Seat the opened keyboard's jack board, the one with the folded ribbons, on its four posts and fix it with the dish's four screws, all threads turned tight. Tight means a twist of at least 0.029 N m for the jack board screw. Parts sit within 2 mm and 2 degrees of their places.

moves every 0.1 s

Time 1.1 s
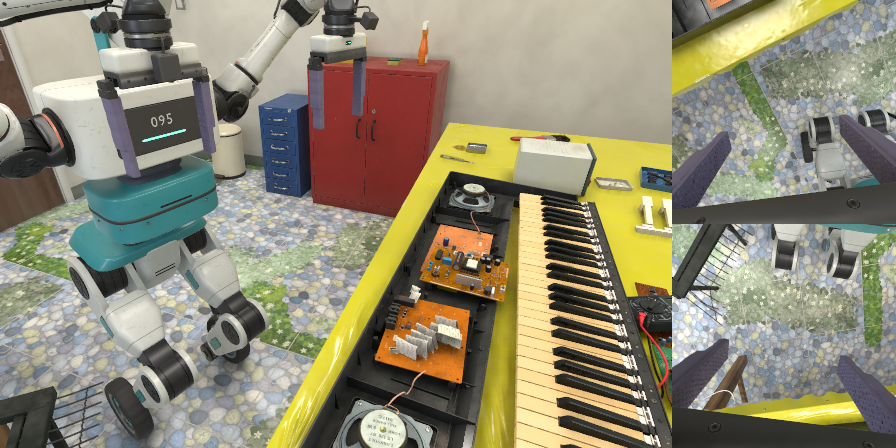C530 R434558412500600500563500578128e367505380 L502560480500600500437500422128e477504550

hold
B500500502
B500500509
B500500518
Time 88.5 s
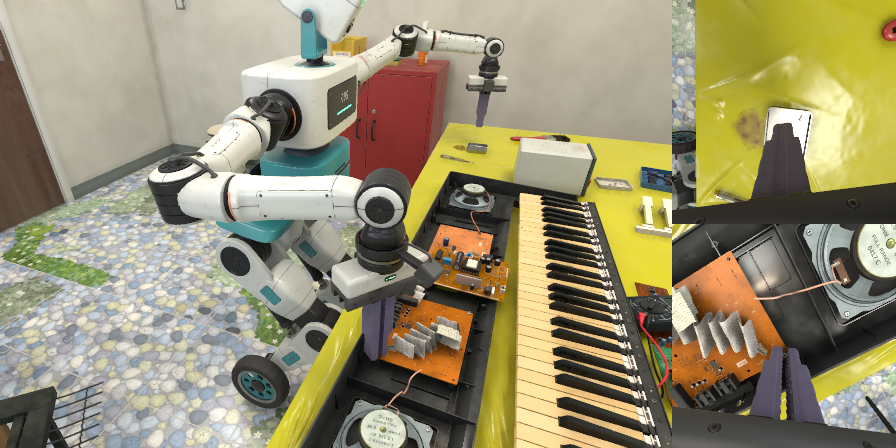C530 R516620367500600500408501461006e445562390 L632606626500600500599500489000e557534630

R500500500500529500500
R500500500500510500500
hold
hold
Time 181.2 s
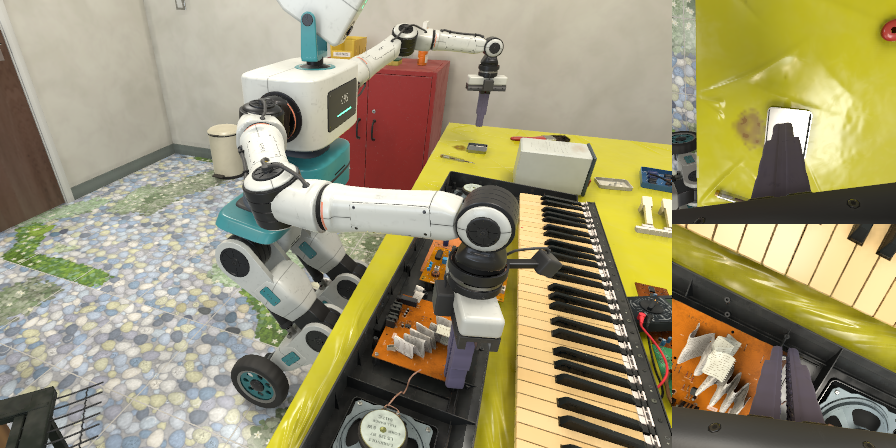C530 R543620354500600500480500402006e479563391 L632606626500600500599500489000e557533629

R500499500500554500500
R500499500500553500500
R500499500500553500500
R500499500500554500500
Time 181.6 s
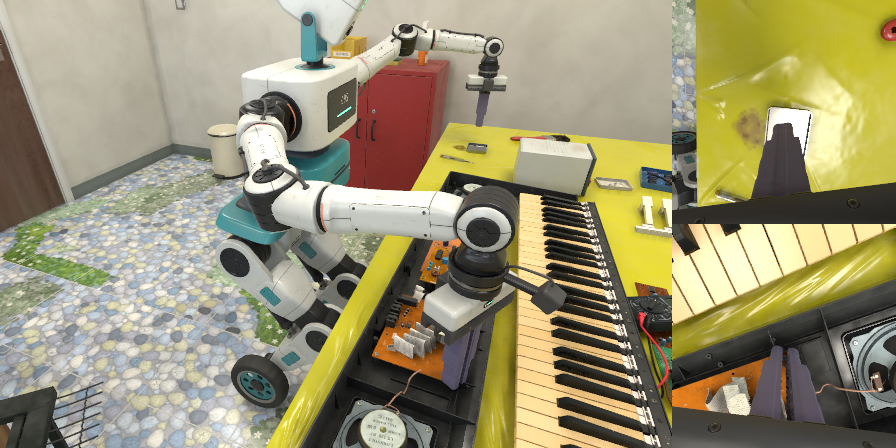C530 R543620354500600500415500448006e479564391 L632606626500600500599500489000e557533629

R500499500500554500500
R500499500500554500500
R500499501500554500500
R500499501500554500500
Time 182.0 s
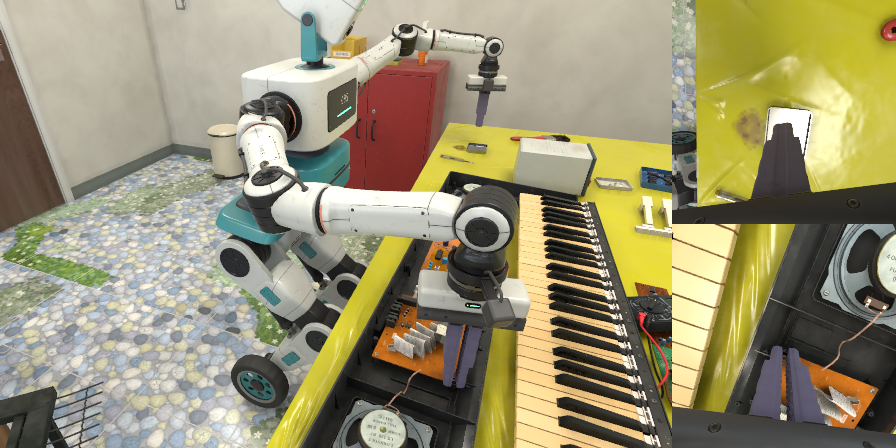C530 R543620354500600500404500528006e479565391 L632606626500600500599500489000e557533629

R500499501500553500500
R500499501500553500500
R500499500501554500500e501499500
R500499500501554500500
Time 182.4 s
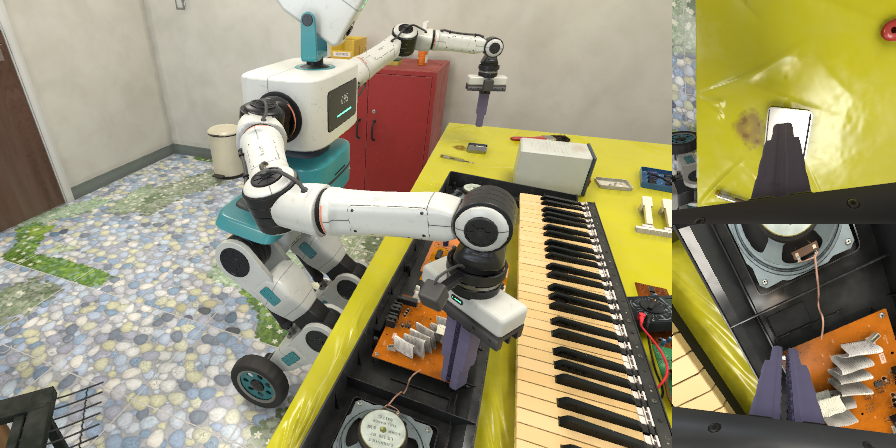C530 R543620354501600500455500589006e478565391 L632606626500600500599500489000e557533629

R500499501501554501500
R500499500500554500500
R500499500500541500500
R500499500500519500500
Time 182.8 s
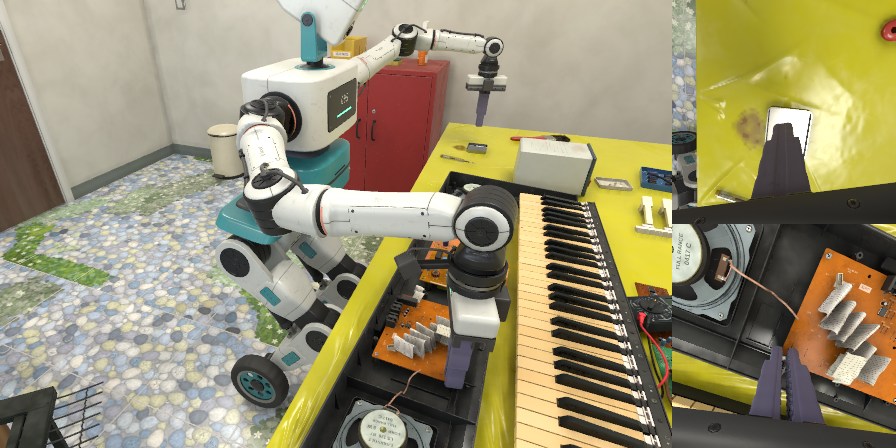C530 R543620354500600500517500598006e479566391 L632606626500600500599500489000e557533629

R500499500500505500500
hold
hold
hold
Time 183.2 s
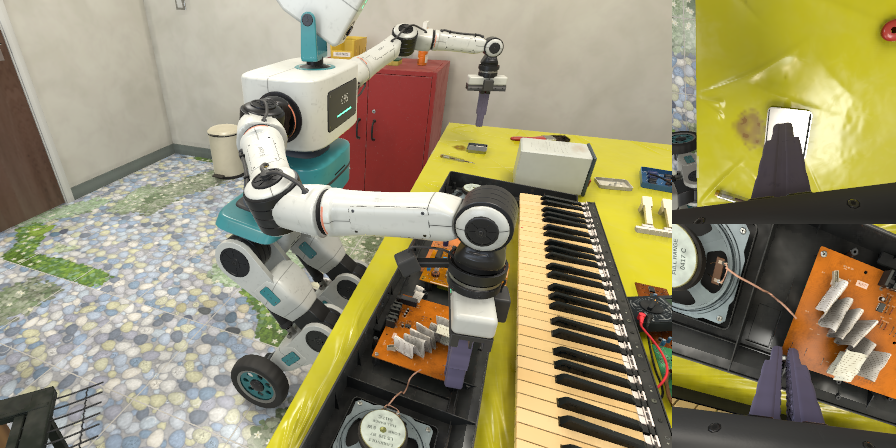C530 R543620354500600500522500598006e479566391 L632606626500600500599500489000e557533629

R500499500500500500504
hold
R500499500500496500500
R500499500500477500500
R500500500500457500500
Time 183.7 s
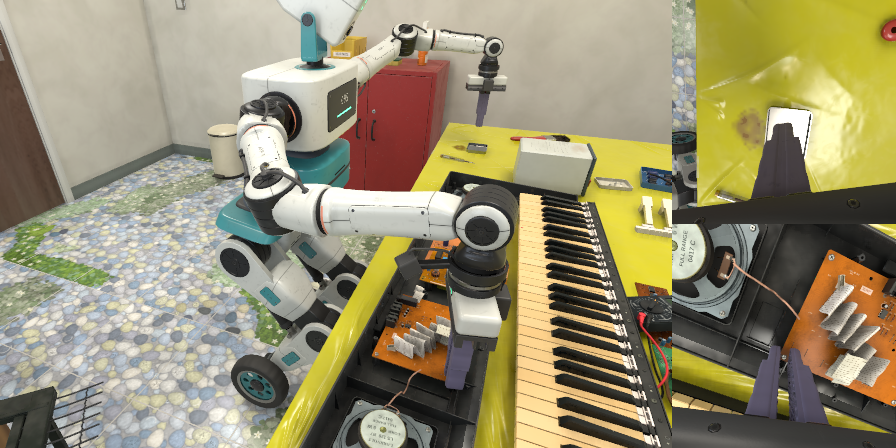C530 R543620354500600500507500600010e479565391 L632606626500600500599500489000e557533629

R500501500500448500500
R500500500500446500500
R500500500500446500500
R500500500500446500500
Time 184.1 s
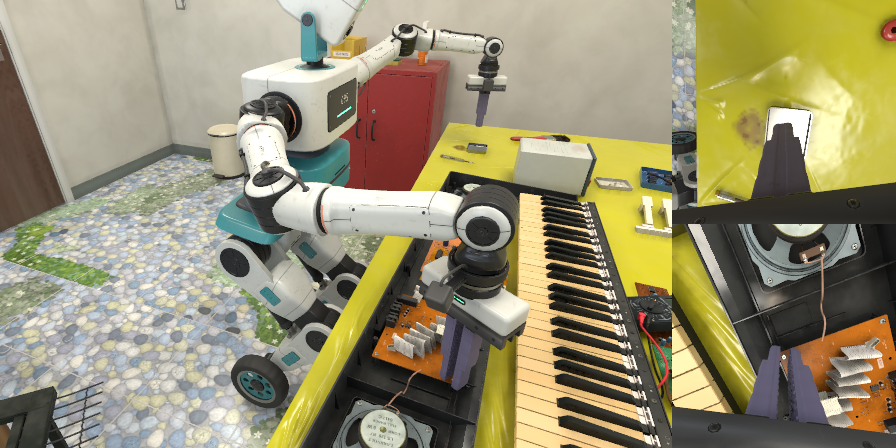C530 R543620354500600501433500574010e479565391 L632606626500600500599500489000e557533629

R500500500500446500500
R500500500500447499500
R500500500500447499500
R500500500499446500500
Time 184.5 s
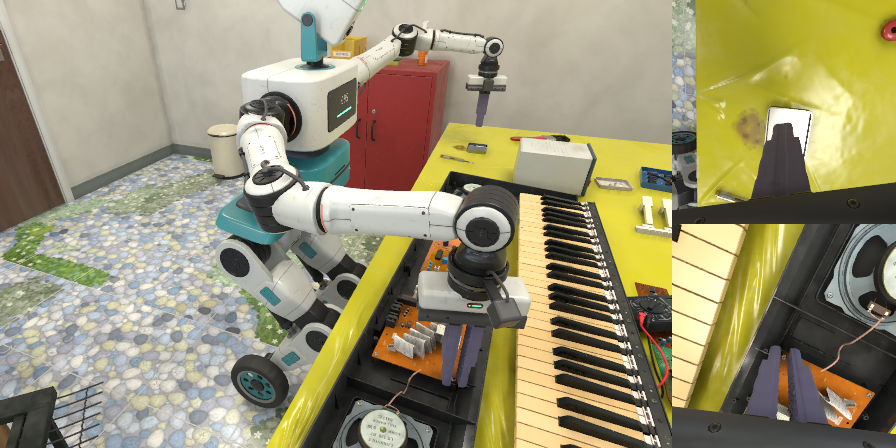C530 R543620354500600501401500511010e479564391 L632606626500600500599500489000e557533629

R500500500499446500500
R500500500500446500500
R500500500500446499500
R500500500500447499500
